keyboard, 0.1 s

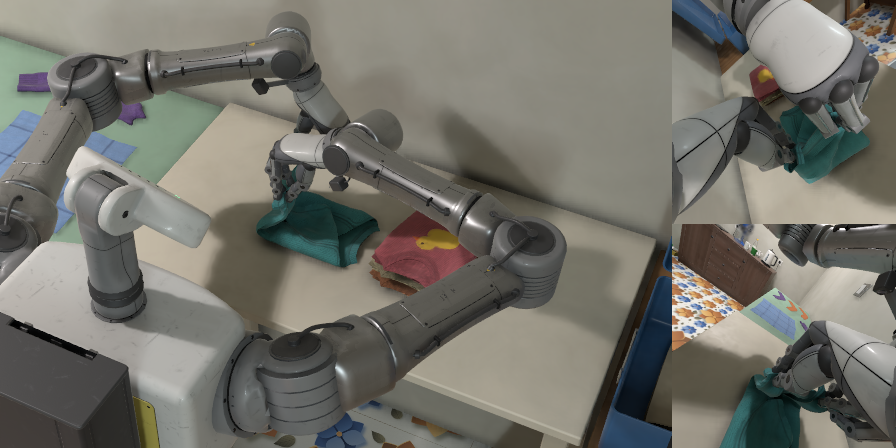R -59 1300 1428, -22 97 11, -86 -24 45, 0, tips 17 39 135, 26 55 136, 9 57 136, -11 52 131. L -13 1300 1518, -22 97 11, -86 -25 45, 0, tips 17 -40 135, 26 -54 136, 5 -54 134, -11 -51 132. Base. Camera 2219, 2 69 72, 100 -2 0

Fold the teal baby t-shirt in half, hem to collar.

R> d7 f5 s3 j1 x1 L> d7 f5 s3 j1
